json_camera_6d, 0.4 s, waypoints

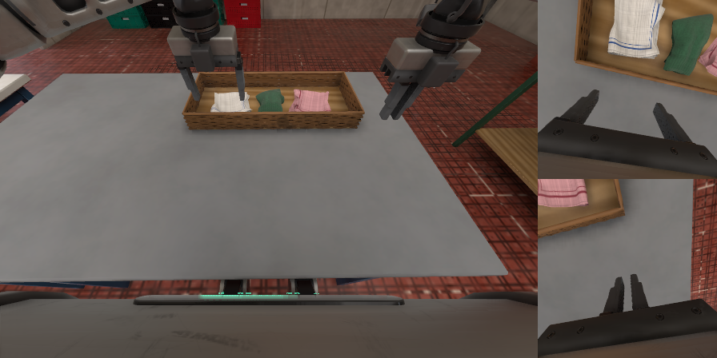R 253 -138 370, 0 55 83, 100 -1 1, 13. L -115 -197 414, 0 47 89, 100 -1 1, 95. Base. Head 0 56. Camera 1173, 0 -56 -83
{"right": {"position": [0.253, -0.138, 0.370], "rotation": [-0.012, -0.832, 0.554, 1.000, -0.008, 0.009], "gripper": 0.013}, "left": {"position": [-0.115, -0.197, 0.414], "rotation": [-0.011, -0.885, 0.465, 1.000, -0.009, 0.006], "gripper": 0.095}, "base": [0.000, 0.000, 0.000], "head": [0.000, 0.977]}

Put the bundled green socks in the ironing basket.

{"right": {"position": [0.253, -0.138, 0.370], "rotation": [-0.012, -0.832, 0.554, 1.000, -0.009, 0.008], "gripper": 0.013}, "left": {"position": [-0.190, -0.145, 0.376], "rotation": [-0.010, -0.841, 0.541, 1.000, -0.009, 0.004], "gripper": 0.095}, "base": [0.000, 0.000, 0.000], "head": [0.000, 0.975]}
